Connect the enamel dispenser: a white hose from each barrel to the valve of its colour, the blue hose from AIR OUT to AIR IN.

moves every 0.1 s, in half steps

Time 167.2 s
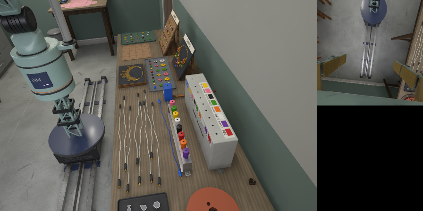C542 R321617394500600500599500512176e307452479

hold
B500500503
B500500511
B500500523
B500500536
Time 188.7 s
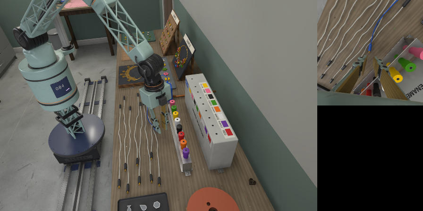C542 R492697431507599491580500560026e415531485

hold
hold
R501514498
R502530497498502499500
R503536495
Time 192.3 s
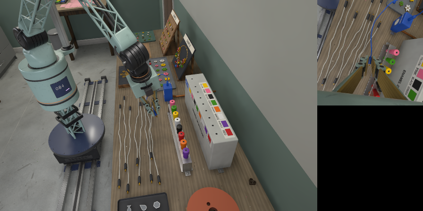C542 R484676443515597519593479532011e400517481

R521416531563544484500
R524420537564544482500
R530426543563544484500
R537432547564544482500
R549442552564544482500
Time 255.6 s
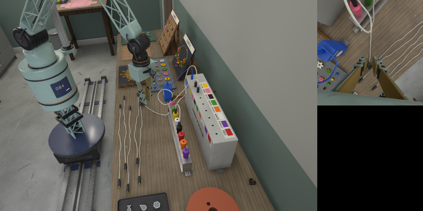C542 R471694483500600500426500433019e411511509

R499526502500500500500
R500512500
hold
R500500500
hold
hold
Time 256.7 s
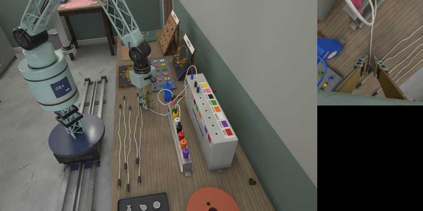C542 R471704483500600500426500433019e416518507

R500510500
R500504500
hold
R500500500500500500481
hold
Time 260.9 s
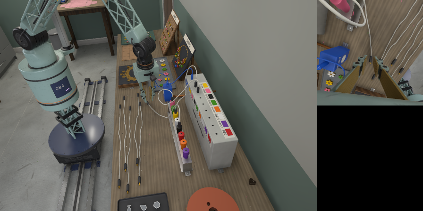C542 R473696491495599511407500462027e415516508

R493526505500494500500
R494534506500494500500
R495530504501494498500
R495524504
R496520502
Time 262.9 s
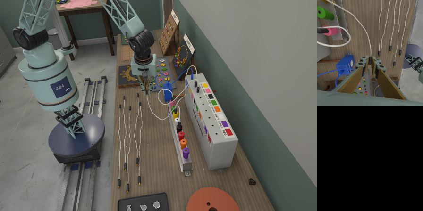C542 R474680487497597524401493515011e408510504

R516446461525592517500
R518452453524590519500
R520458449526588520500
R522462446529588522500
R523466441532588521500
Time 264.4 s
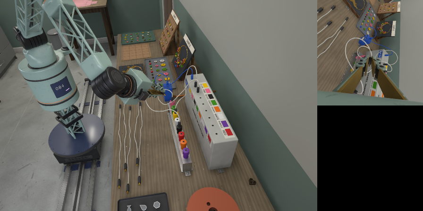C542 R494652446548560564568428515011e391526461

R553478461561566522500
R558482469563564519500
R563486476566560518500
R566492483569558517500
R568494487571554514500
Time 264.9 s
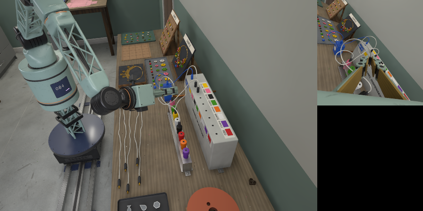C542 R509647440572535560569456442011e391535454

R572498491572552512500
R583506497571544509500
R590512504563538507500
R587520507543526502500
R572524512522514499500
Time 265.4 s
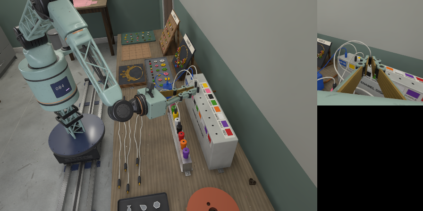C542 R530649440587513548549498413011e402547454

R555526514507508500500
R539524513
R520514509500504500500
hold
hold
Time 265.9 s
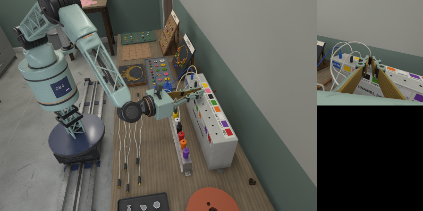C542 R537653443588512546546500411011e407552456

R500502500
hold
hold
hold
R500506500
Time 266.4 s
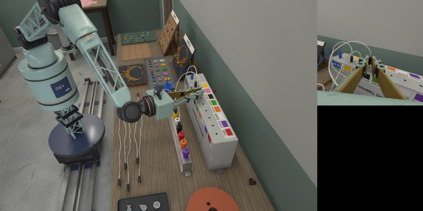C542 R537653443588513546546500411011e407553456

R500512500503500499500
R501516498
R500518500502500501500
R500518500
R502524501498500503500
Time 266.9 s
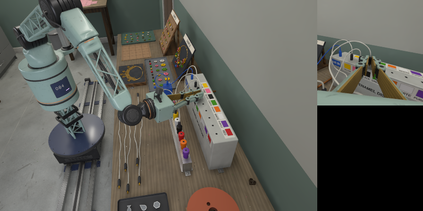C542 R537657442588512546547501412011e408556455

R502528501497500505500
R502532501496500507500
R502536501
R503538502497500510500
hold
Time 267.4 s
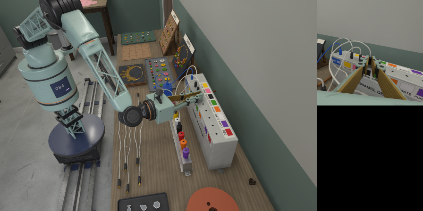C542 R537658442587512547547500412011e409557455

hold
R502522501500502504500
R502510501501502503500
R500504500502500501500
R502498501
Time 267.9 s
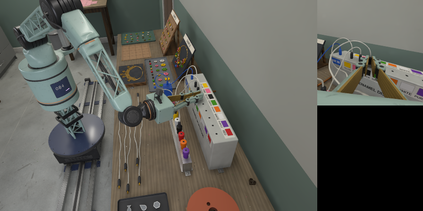C542 R537658442588512547547501412011e409557455

R500496500
hold
hold
R500496500501500498515
hold
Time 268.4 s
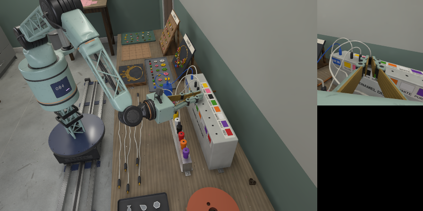C542 R537658442588512547547501412014e408556455

hold
hold
hold
hold
R490498494
R468492484
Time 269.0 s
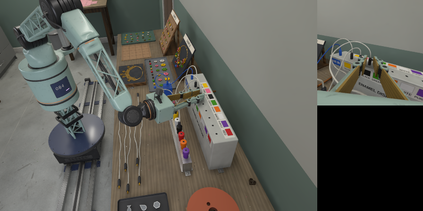C542 R536657442588512547547501412026e408556455

R444482469497500501500
R427476459490496501500
R417474456472486500500
R416476453451474497500
R419478460436464495500
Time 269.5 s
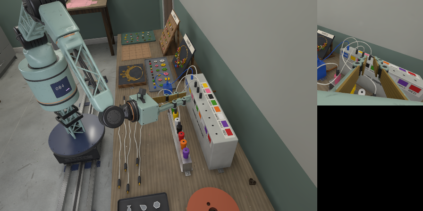C542 R518652432585520550553484417026e395546449

R424488472430458494500
R427498490428454493500
R431508506429450491500
R435516520431446487500
R439522529434442487500
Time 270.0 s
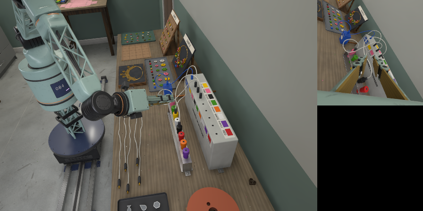C542 R499652431566547559572439468026e387535450

R444526539438438487500
R450526542439436485500
R451528543443432483500
R452528546446430482500
R452530546447428483500
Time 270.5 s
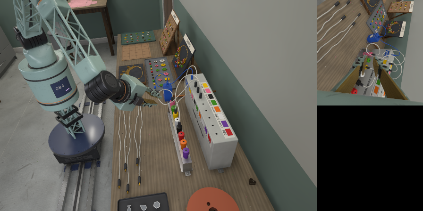C542 R485659441543569558556429542026e388525460

R451528548450426482500
R452528546453424482500
R452528546456420484500
R452528546458418485500
R452530546461418484500
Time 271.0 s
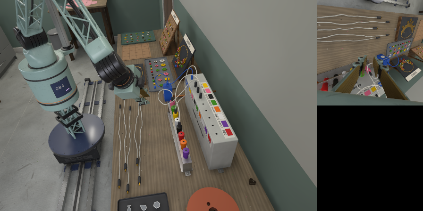C542 R473666453522585548498451587026e391515473

R450530545463416483500
R452528546467416485500
R452528546469414486500
R451528548471412486500
R452530546473412487500
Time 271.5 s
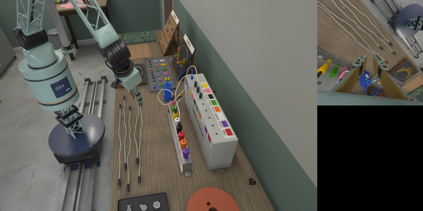C542 R460674465507595532429482568026e392506486

R453532544475412488500
R455540545477414489500
R453552544479416492500
R460562541482430494500
R471566534489452496500
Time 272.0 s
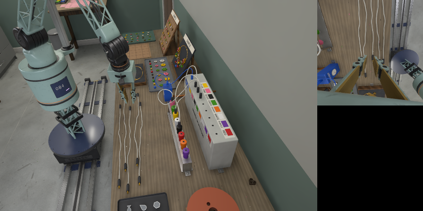C542 R448686476500599515400500503026e395502497

R480560523494476499500
R490550513
R496532507499498502500
R499516502
hold
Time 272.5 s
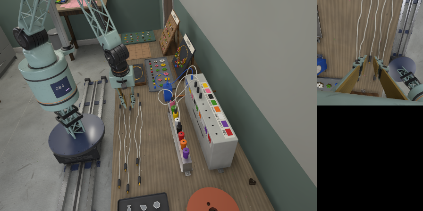C542 R445697480499599512400500491026e401508497

hold
hold
hold
R499516502502500501500
R498530503
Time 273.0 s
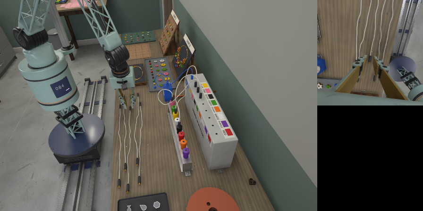C542 R445699480499599512400500491026e402508497

R501536503
R500526504
R499518502
R499510502501502498474
hold
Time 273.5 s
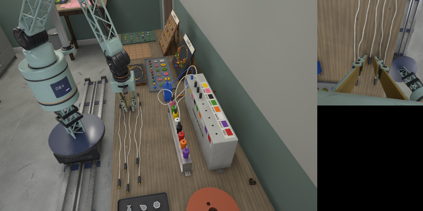C542 R445705481499599513400500492026e405513495

R500500500500500500500
hold
hold
hold
R500496500
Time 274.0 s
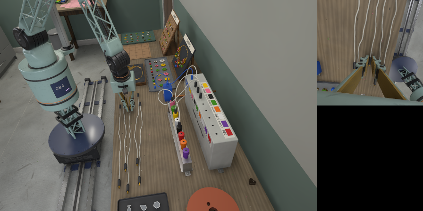C542 R445705481499599513400500492011e405513495

R500476500500502500500
R501450498502510501500
R505428496508534507500
R510424492516560512500
R514434488522578518500
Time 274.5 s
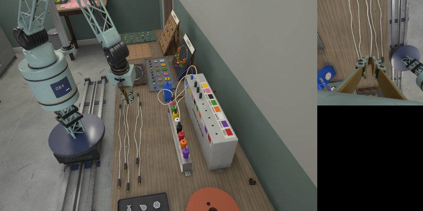C542 R446690479499598519403494522011e398505496

R516448484526584520500
R520458482527586521500
R524460479530586520500
R529464475529586522500
R532470473531584523500
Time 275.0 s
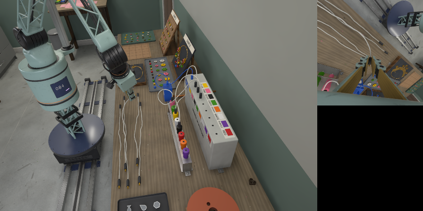C542 R452678474503591541448467579011e393507486

R535476472532584524500
R536480470534584525500
R537484468537582524500
R540488468539580525500
R538488467540578523500
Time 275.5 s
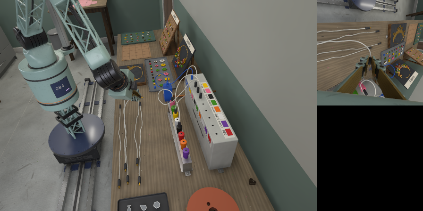C542 R462673466519579559520438576011e391516471

R540490468541576524500
R539490469544574524500
R540490468548574526500
R537490468550570525500
R538490467553568524500
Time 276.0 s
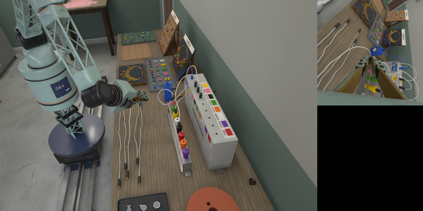C542 R472670458543560567570431518011e388526458

R539490469555566521500
R541490470558564520500
R541492470561562519500
R542494471563560519500
R545496475565556515500
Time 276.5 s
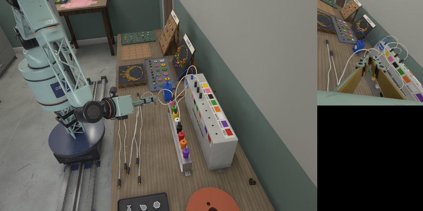C542 R482667450569537562572456446011e386536448

R548500482567554512500
R557506485568550510500
R566510490566544506500
R570518499547532502500
R567522509526518499500
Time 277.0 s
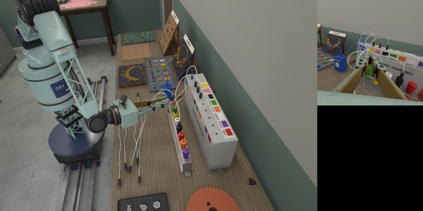C542 R498670448587514548549498413011e393549445

R553522512510510499500
R539520513
R518512508
R507506504
hold
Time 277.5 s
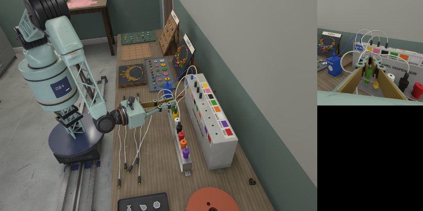C542 R505673450588512546546500411011e399554447

hold
R502508501
R502514501
R502518501
R500516500
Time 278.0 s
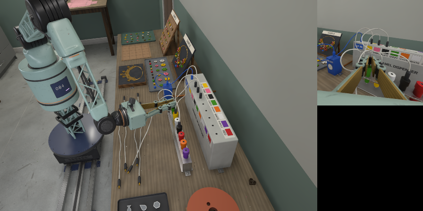C542 R505675450588512546546500411011e400556446

R500520500499500502500
R503524502498500503500
R503528502497500505500
R503532502496500507500
R503534502498500508500
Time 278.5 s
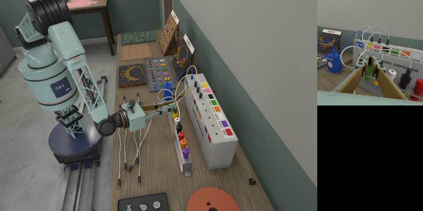C542 R505678450588512546547499411011e400559446

R503534502497500510500
R503536502
hold
hold
hold
R503522502498502508500
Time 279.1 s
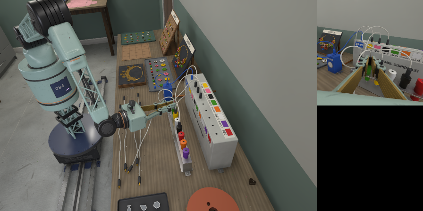C542 R505678450588512546547500412011e400560445

R503512502497502505500
R502504501498500503500
R502498501
R502498501499500502500
hold
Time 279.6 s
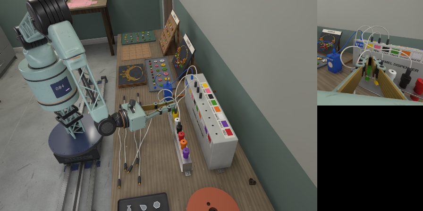C542 R505678450588513546546500411011e400558446

R502498501
hold
R502498501501500498515
hold
hold
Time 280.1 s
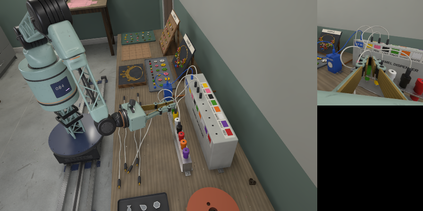C542 R505677450588513546546500411016e400558446

hold
hold
hold
R497500498
R478492490
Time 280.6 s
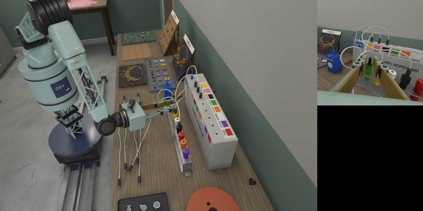C542 R505677450588512546546500411026e400558446

R458484477
R437470465496498502500
R428460460493494508500
R431448452483490518500
R439452441473484526500
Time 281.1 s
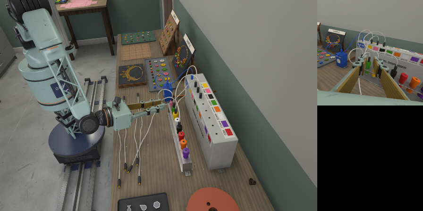C542 R489668440585522547549496413026e387546442

R447470427464480534500
R452496412459480538500
R457514407456480539500
R461522405456480539500
R464524407455480541500
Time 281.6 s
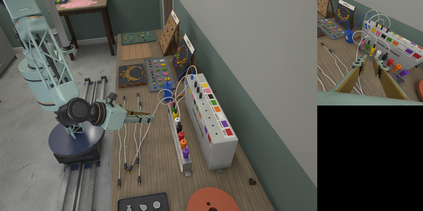C542 R476669418563562546567487427026e377531446

R462524406455482541500
R463524409453482540500
R464526407453482540500
R466526408452482539500
R465528410451482541500
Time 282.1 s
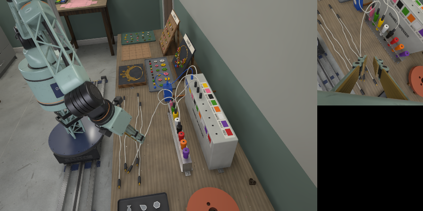C542 R466675394531592526583487446026e381530450

R465530413451482541500
R465534413452484542500
R469544419454484538500
R473554428459484534500
R480562447470488524500
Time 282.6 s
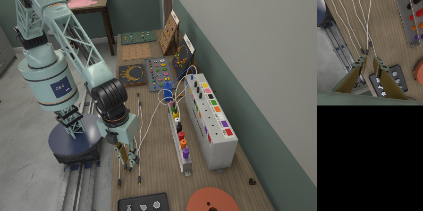C542 R458686375500600495592499462026e392536453

R486564461480494514500
R491554476487498506500
R498542487
R500524496
R499512497
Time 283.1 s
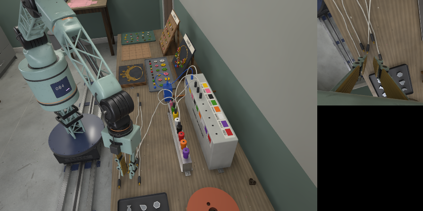C542 R456697370495599489593500463026e396544451

hold
hold
hold
R497508501514494496500
R492516502528488491500
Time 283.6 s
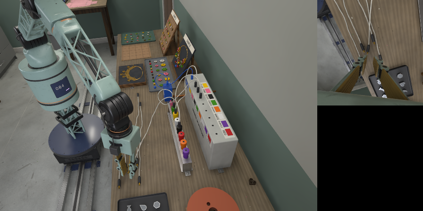C542 R456698370497600494594501466026e396545450

R488522500539486488500
R490518501538488487500
R495520501525492489500
R498518503
R501514503
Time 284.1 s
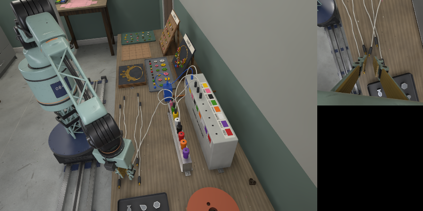C542 R454703371504599515596500473026e390557439

R499512502
R499510502
R499504502
R499502509
R499502518
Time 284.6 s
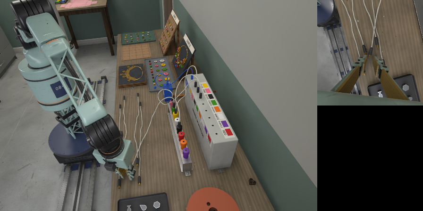C542 R454705372504599514596500473026e390557439

R503500530
R508498535
R511498537
R510496534
R506496525502498501500
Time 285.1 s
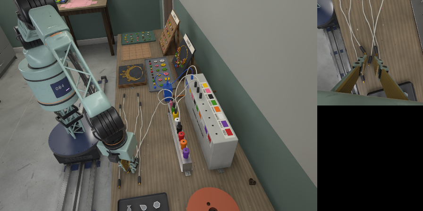C542 R456704381504599514596500473026e392552443

R504496514502498501474
hold
hold
hold
hold
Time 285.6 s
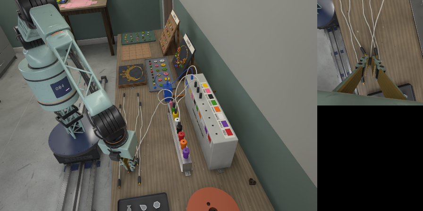C542 R456704382504599515596500474011e393551444

hold
hold
hold
R500474500
R500444500501502498500
R504414505507506492500
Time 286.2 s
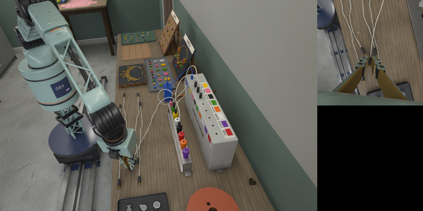C542 R456698381504599515596500473011e392548445

R510406511513510486500
R517402522523518476500
R527402532530524469500
R538412541536526463500
R549422552538526459500
